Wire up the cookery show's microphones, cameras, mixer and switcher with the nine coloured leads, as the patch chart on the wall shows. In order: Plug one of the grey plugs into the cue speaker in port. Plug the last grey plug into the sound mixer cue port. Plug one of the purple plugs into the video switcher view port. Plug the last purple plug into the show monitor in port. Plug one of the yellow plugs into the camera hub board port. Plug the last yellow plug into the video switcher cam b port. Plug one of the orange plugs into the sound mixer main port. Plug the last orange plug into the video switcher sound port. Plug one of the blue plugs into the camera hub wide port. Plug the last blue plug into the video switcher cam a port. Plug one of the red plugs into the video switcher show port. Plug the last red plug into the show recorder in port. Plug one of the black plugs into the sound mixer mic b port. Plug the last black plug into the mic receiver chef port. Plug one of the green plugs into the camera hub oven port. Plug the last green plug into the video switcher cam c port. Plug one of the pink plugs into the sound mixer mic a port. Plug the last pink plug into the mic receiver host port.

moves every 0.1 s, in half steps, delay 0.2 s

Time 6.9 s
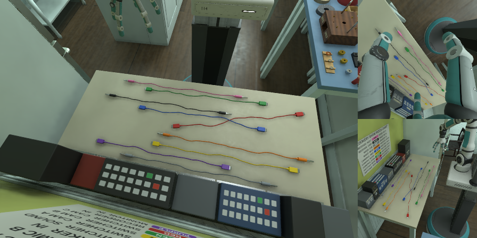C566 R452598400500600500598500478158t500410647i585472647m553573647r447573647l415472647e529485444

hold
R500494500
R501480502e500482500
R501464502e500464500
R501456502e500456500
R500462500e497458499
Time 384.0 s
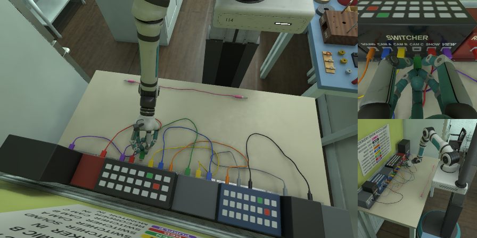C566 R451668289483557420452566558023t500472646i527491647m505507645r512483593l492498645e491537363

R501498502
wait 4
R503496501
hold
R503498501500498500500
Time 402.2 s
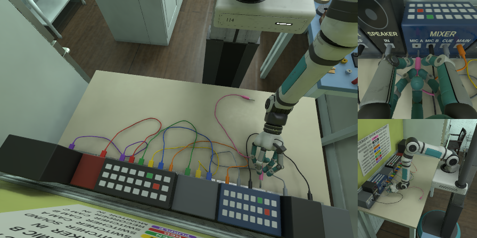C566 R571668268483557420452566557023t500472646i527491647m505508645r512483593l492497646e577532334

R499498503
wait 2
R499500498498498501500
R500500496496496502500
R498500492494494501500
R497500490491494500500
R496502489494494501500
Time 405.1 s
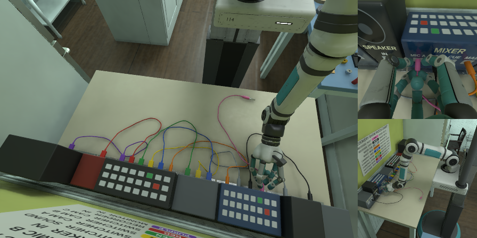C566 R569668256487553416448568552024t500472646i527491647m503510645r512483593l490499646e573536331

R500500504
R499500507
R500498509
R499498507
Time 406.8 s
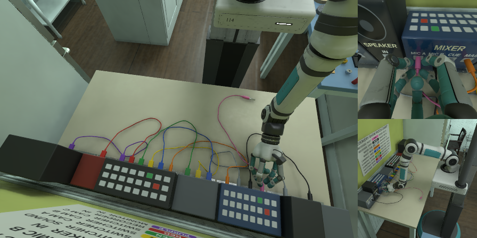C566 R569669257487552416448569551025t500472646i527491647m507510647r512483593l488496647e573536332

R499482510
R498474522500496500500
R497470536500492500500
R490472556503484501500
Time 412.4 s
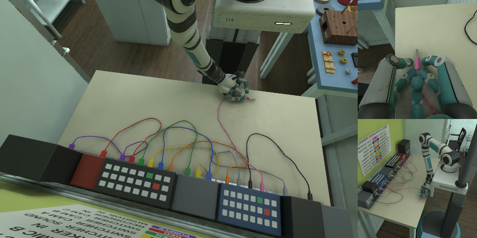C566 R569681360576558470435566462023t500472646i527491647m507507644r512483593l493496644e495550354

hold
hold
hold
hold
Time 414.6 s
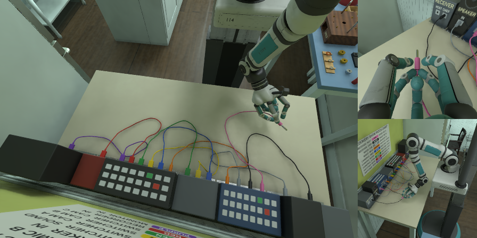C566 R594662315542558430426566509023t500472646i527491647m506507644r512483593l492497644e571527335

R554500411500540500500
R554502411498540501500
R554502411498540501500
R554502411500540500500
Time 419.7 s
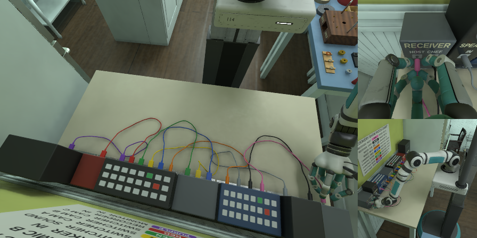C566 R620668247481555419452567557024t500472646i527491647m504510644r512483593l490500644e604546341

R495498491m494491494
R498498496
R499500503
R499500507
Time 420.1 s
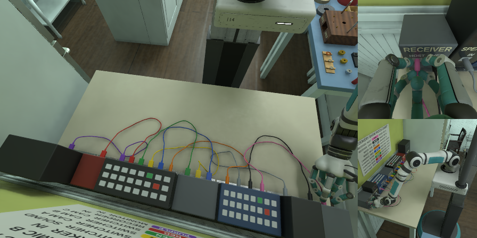C566 R620668245481555419453567557024t500472646i527491647m504509644r512483593l490499644e604546340

R499498510
R500498512m493493494l509506494
hold
Rm492495495
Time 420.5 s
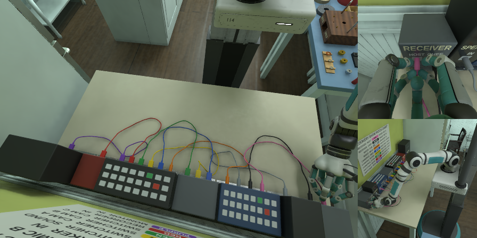C566 R620669246481554418453568556023t500472646i527491647m506507644r512483593l491497644e604546341

hold
hold
Rm504506500l493498500
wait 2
Rm502503501l497499501
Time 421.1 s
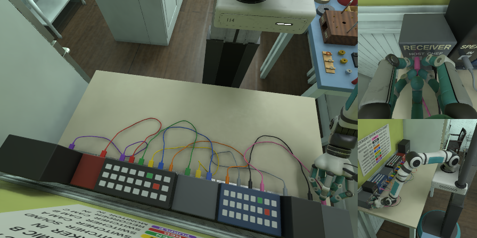C566 R620669246481554418453568556024t500472646i527491647m507509643r512483593l490497643e605546341

Rm499499502l502500502
Rm497496500l505501500
Rm497496500l505501500
Rm498498501l502501501
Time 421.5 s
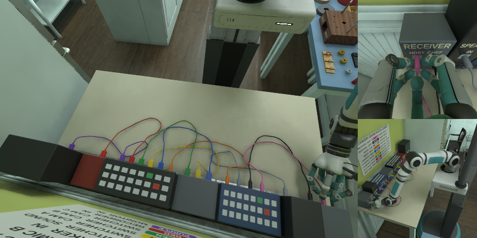C566 R620669247481555418453568556027t500472646i527491647m509512645r512483593l486495645e605546341

hold
hold
Rm500500501l500500501
hold
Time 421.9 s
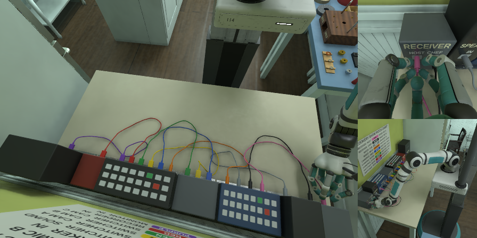C566 R620669247481555418453568556025t500472646i527491647m507510647r512483593l488496647e605546341

R499496503
R498490505
R500482509
R503466519
R505452529
R509442545502500499500
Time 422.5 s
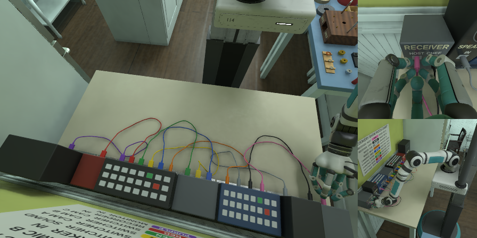C566 R620665248481555418453568556025t500472646i527491647m507510647r512483593l488496647e605542342

R512436560
R513430570502500499500
R516428575
R517428577503500501500
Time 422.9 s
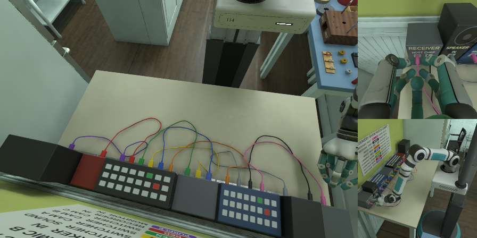C566 R623652260482555419453568557025t500472646i527491647m507510647r512483593l488496647e606527349

R515430576
R513434573503502501500
R512442564
R510456547502502499500
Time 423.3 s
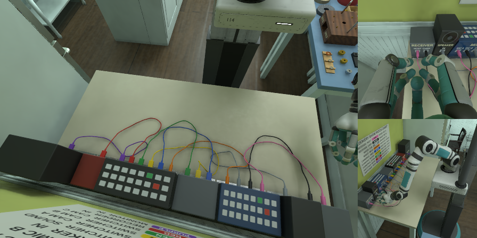C566 R627638276482557420453567558025t500472646i527491647m507510647r512483593l488496647e607511361

R506472531
R501486515
hold
hold
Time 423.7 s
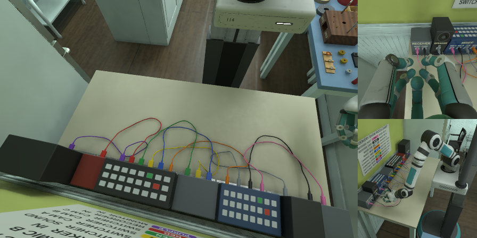C566 R629631283482557420453566558025t500472646i527491647m507510647r512483593l488496647e606505367

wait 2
Rt500501500i498501500m508511500r480527547l487496500
Rt500498500i502500500r471540553l484495500
Rt500494500i505499500m510513500r471540543l480494501
Rt500491500i509497500m510513500l484495500
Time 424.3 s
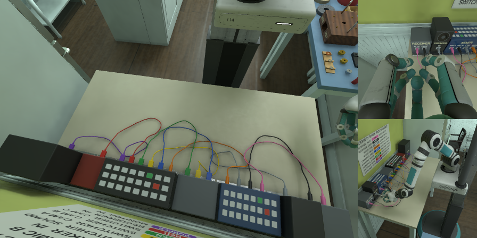C566 R629631283481557420453566559017t500472646i527491647m512516646r500499630l481494647e606505367

Rt500489500i511497500m510514500r487518505l486495500
Rt500489500i511496500m509513500r489515502l488496499
Rt500489500i511496500m508512500r490514501l488496500
Rt500489500i511496500m508511500r492512500l488496500
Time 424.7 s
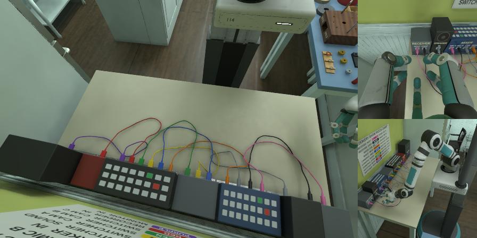C566 R629631283481557420453566559056t500462646i536489647m521529647r480527646l465488647e606505367

Rt500489500i511496500m507510500r493511500l488496500
Rt500489500i512496500m507510500r493510500l488496500
Rt500489500i512496500m507510500r493510500l489496500
Rt500488500i512496500m507510500r493510500l489496500
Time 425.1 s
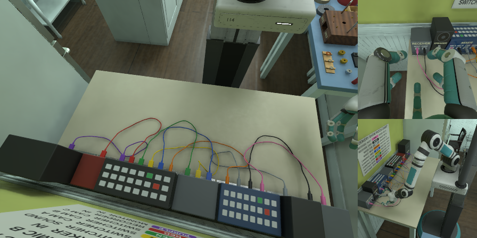C566 R629631283481557420453566559087t500448646i549484647m530542647r470542647l451484647e606505367

Rt500488500i511497500m507510500r493510500l489496500
Rt500488500i511497500m507509500r493510500l489497500
Rt500490500i511497500m507509500r493510500l489497500
Rt500491500i511496500m507509500r493509500l489497500
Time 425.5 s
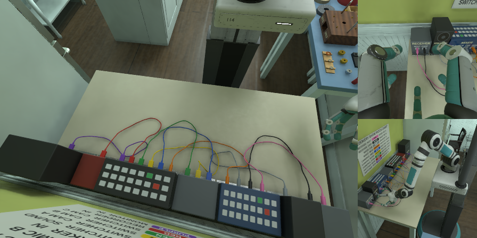C566 R629631283481557420453566559117t500433647i563480647m539554647r462553647l437479647e606505367

Rt500488500i511496500m507510500r493509500l489496500
Rt500490500i511496499m507510499r493509499l489496499
Rt500488500i509497500m507509500r493509500l489496500
Rt500493500i508498500
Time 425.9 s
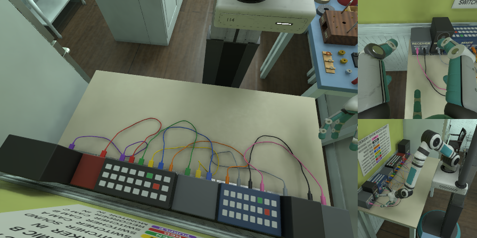C566 R629631283481557420453566559145t500419647i576475647m547565647r453565647l424475647e606505367

Rm502503500l496499500
Rt500499500
hold
hold
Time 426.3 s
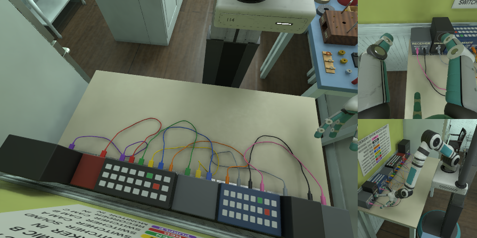C566 R629631283481557420453566559158t500411647i585472647m553573647r447573647l414472647e606505367

done
